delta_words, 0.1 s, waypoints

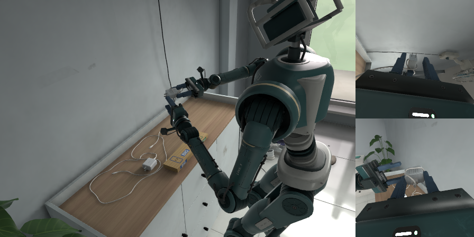R -45 500 1112, -90 1 -44, -42 -29 86, 44. L -85 517 1037, -42 -31 85, 13 -95 -29, 44. Base. Camera 809, -4 50 86, 100 8 0

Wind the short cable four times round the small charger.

R right 0 tipaway 0 close 10 L left 3 up 4 away 11 tipaway 0 close 17 B500500500
